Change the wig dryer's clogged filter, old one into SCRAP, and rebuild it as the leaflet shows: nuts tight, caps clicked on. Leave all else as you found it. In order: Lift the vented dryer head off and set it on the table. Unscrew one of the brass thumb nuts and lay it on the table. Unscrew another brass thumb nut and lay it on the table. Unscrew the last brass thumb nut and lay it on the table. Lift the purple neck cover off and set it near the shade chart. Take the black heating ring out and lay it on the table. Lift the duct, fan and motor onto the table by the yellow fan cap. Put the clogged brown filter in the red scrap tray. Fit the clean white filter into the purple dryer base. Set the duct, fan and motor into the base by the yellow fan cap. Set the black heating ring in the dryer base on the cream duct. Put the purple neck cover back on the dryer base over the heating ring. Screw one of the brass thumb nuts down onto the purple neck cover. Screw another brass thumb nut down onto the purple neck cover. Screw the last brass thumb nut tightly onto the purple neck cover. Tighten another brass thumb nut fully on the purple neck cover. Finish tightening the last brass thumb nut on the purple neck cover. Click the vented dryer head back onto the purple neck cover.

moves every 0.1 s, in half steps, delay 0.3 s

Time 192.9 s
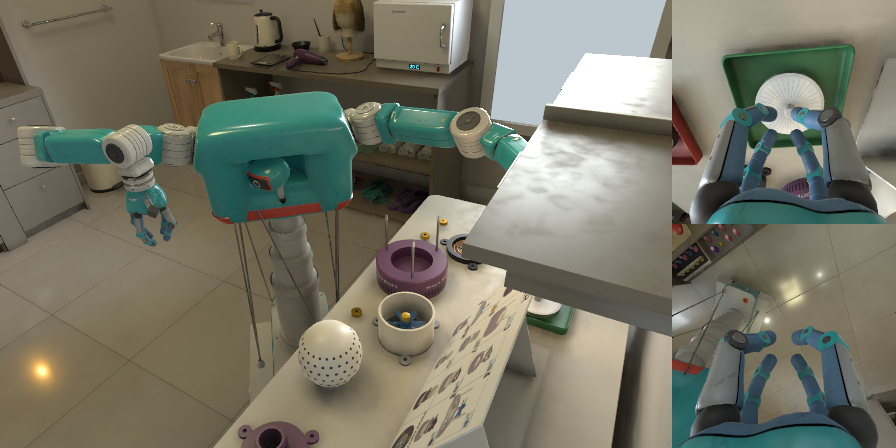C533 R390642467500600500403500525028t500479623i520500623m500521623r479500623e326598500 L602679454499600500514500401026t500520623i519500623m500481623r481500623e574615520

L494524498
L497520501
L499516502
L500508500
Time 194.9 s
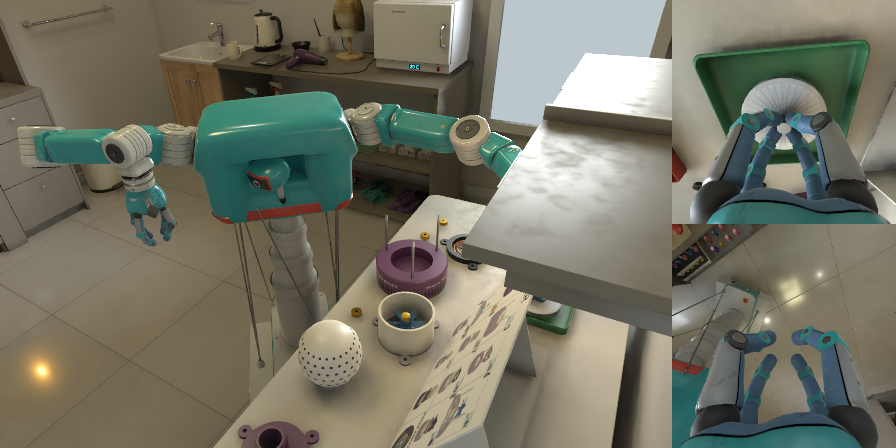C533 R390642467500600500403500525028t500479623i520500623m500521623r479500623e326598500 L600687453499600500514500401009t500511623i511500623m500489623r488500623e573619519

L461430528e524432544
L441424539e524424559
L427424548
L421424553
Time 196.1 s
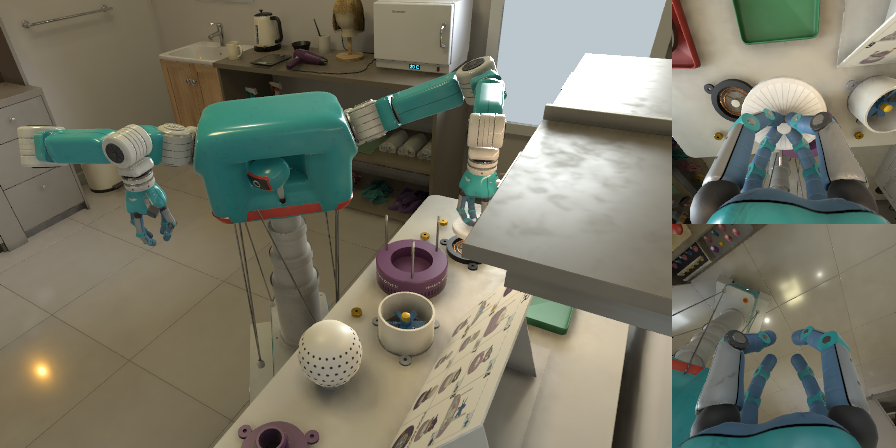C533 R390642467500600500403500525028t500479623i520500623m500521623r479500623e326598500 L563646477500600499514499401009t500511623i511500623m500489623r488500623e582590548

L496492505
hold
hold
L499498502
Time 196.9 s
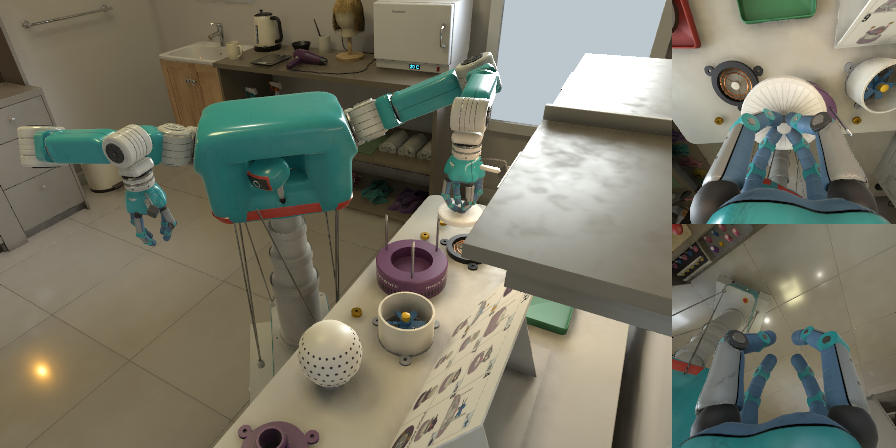C533 R390642467500600500403500525028t500479623i520500623m500521623r479500623e326598499 L559642480500600500514500401009t500511623i511500623m500489623r488500623e582589549

B511503554
R503498499 B513504560
B515506564
B516508565
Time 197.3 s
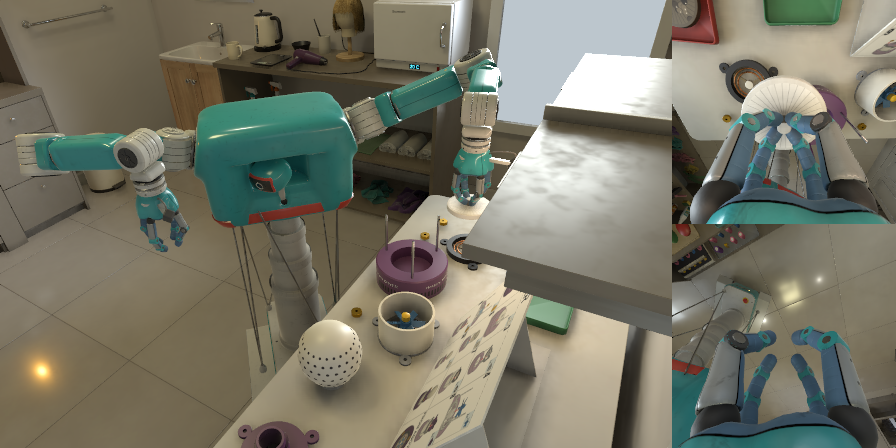C533 R403642458500600500401500513028t500479623i520500623m500521623r479500623e336598482 L569642491500600500526500403009t500511623i511500623m500489623r488500623e583589562

R502498501 B517511563
L502498501 B517513557
B517515554
B516518551
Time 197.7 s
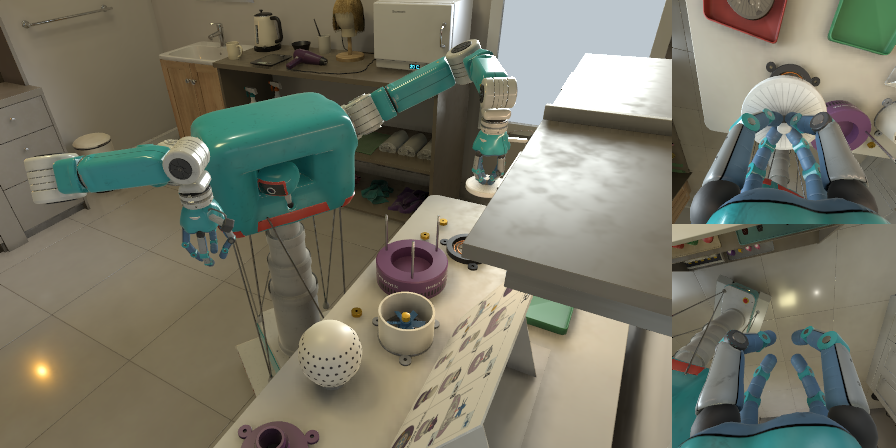C533 R433642443500600500401500488028t500479623i520500623m500521623r479500623e361598450 L585641516500600500548500413009t500511623i511500623m500489623r488500623e582589589

B514520545
B512522539
L498496499 B510524530
B507526521
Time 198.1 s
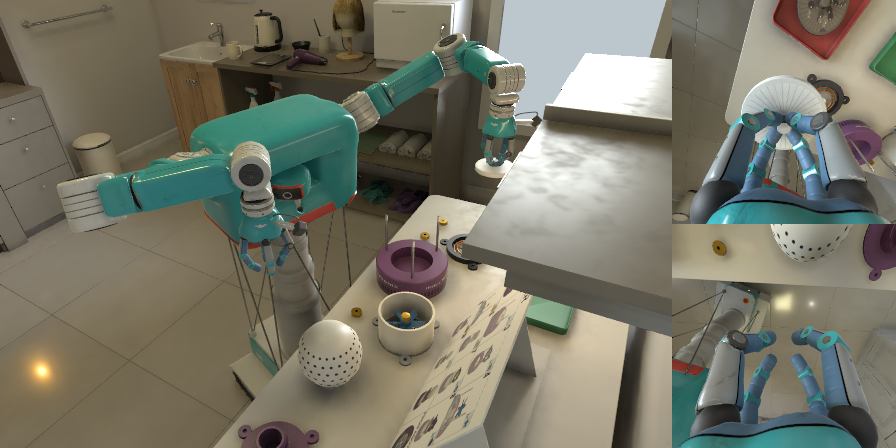C533 R462642435500600500405500467028t500479623i520500623m500521623r479500623e391598427 L595642539500600500566500425009t500511623i511500623m500489623r488500623e576589609

R497498501 B504527510
B501529498
L496496499
R495496502
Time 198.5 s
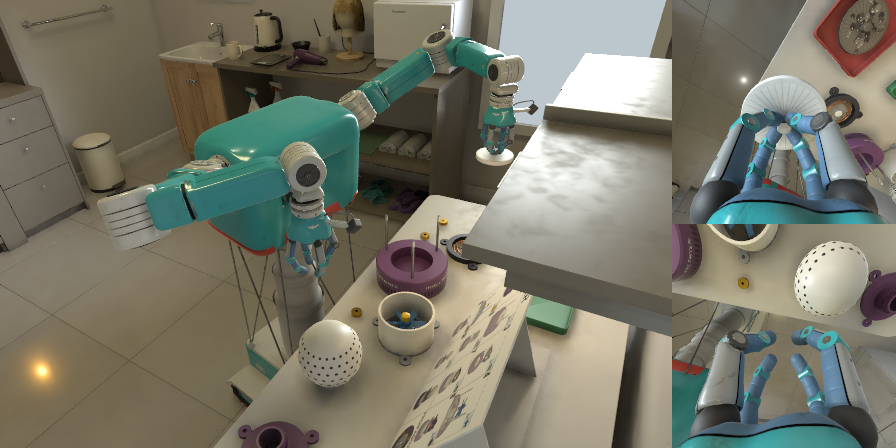C533 R480642433499600500410499456028t500479623i520500623m500521623r479500623e410598416 L599642552500600500575500434009t500511623i511500623m500489623r488500623e571589620

hold
hold
hold
hold
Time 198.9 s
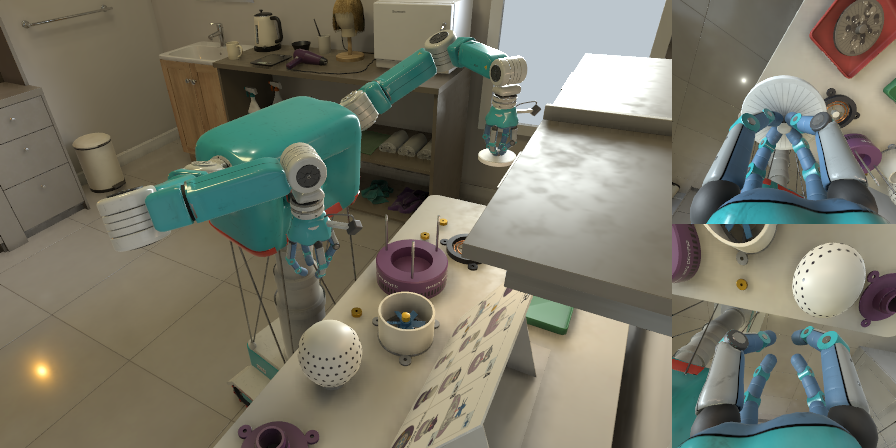C533 R477642432500600500409500458028t500479623i520500623m500521623r479500623e407598417 L600642549500600500574500432009t500511623i511500623m500489623r488500623e573589617

hold
hold
L481498484500506500500 B500500500
L459498462500512500500
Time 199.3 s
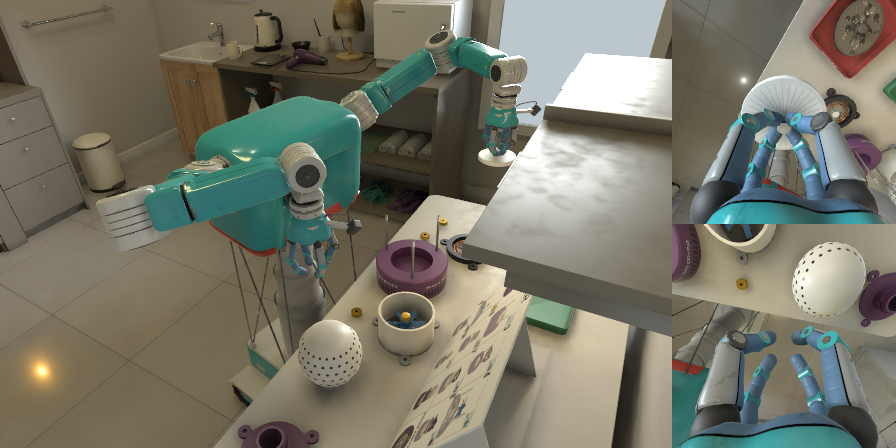C533 R477642432500600500409500458028t500479623i520500623m500521623r479500623e407598417 L600642549500600500574500432009t500511623i511500623m500489623r488500623e573589617

L439500437500518500500
R500496504 L420498436500520500500
L410496430500524500500e502476434
L410500413500526500500
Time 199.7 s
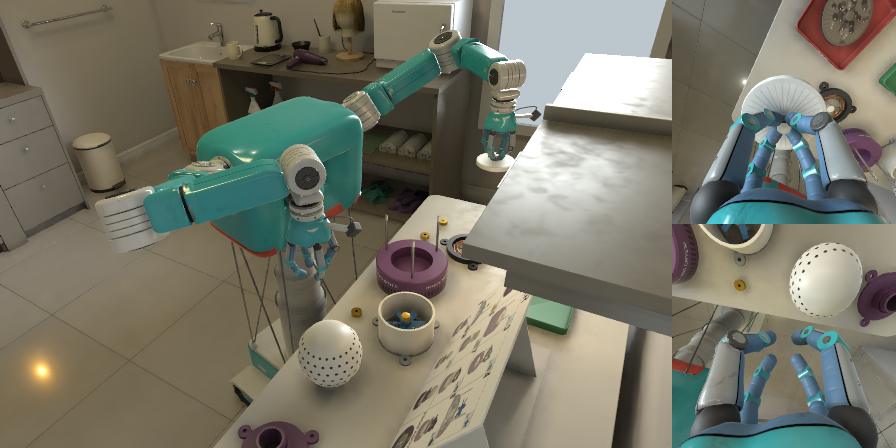C533 R478642431499600500409499458028t500479623i520500623m500521623r479500623e407598416 L593642539500600500567500426009t500511623i511500623m500489623r488500623e575588611

L408500406499528502500
R497498503 L407500409499528502500
L405498413500526500500
R496496500 L406500411500526500500e479484397
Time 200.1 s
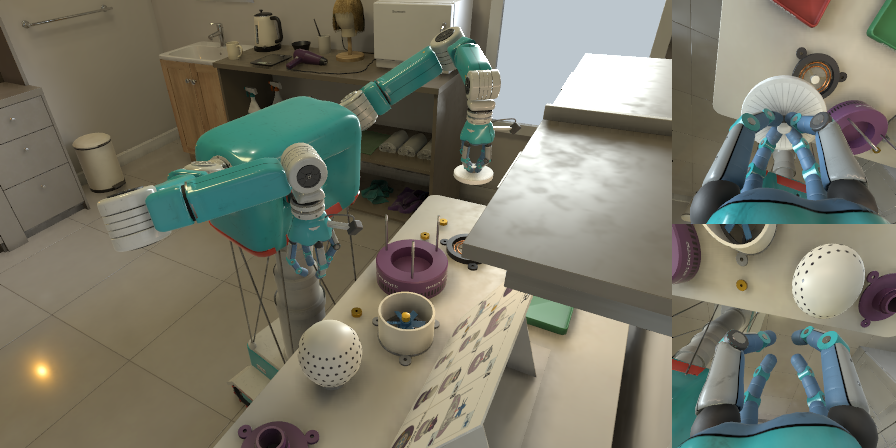C533 R478642432500600500409500458028t500479623i520500623m500521623r479500623e408598416 L573643523500600501552501415009t500511623i511500623m500489623r488500623e575583595

L411500411499526502500e470488398
L410500413499526502500e464494400
L412498418500526500500
L420500425500524500500
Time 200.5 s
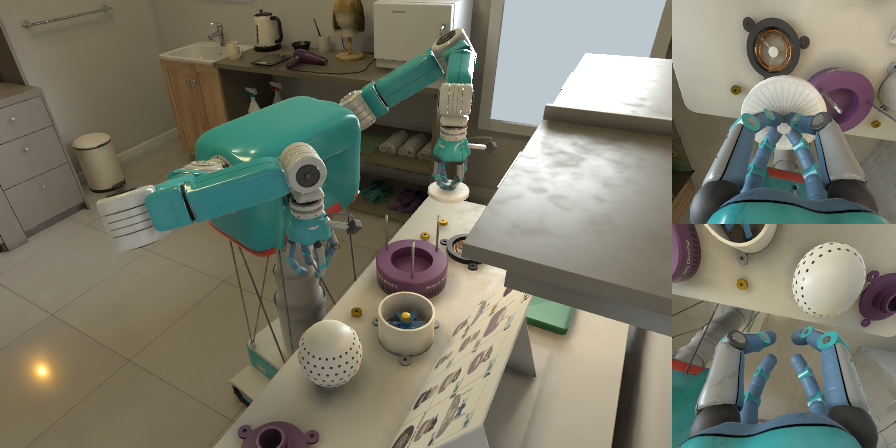C533 R477642432500600500409500458028t500479623i520500623m500521623r479500623e407598416 L553643503499600501535501406009t500511623i511500623m500489623r488500623e570580573

L439514443499518502500
L457530461497512501500
L475554477498508499500
L485576488
